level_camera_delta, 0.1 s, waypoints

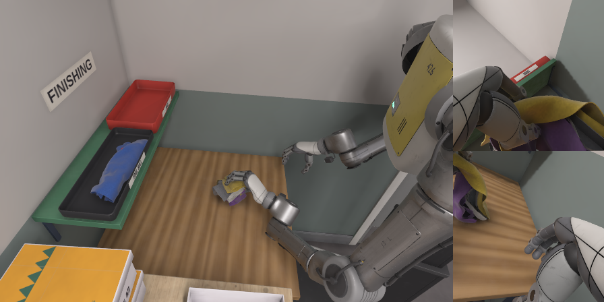R 318 763 775, -14 99 1, -81 -12 57, 69, tips 12 8 134, 25 94 135, 7 94 136, -11 94 132. L 50 748 667, -81 45 38, 31 88 -37, 7, tips 16 -37 135, 25 -60 136, 7 -59 135, -11 -55 132. Base. Camera 885, 3 66 75, 100 -4 0

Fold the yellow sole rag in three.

R500500500500500500501t500500500i500500500m500500500r500500499 L499506491503502504493t501489497i499505498m500501500r500501499 B501500500
